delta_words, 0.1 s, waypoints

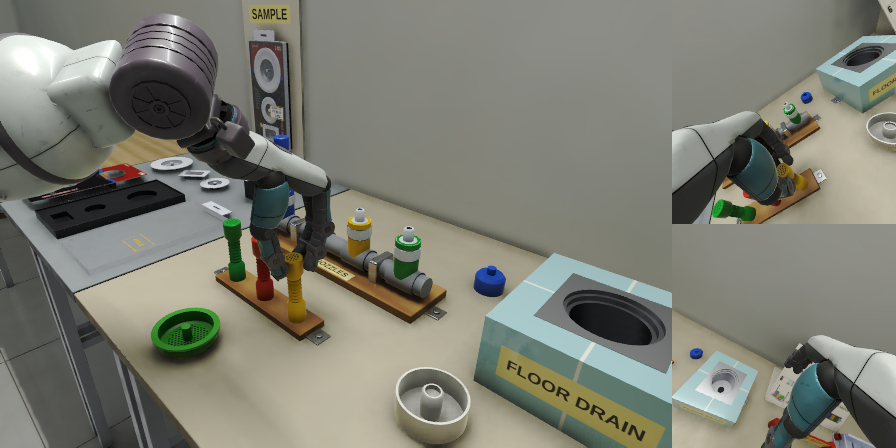R 310 24 226, 0 100 0, 77 0 64, 119, tips 21 -14 152, 30 130 154, 6 130 155. L -53 275 472, -1 100 0, -70 -1 -71, 18, tips 22 -37 154, 34 -75 155, 9 -77 155. Base. Camera 379, 0 43 90, 100 0 0

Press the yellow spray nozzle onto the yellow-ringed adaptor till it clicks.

R right 0 L down 1 tipaway 0 close 17t502479493i498510496m499510495 B500499500
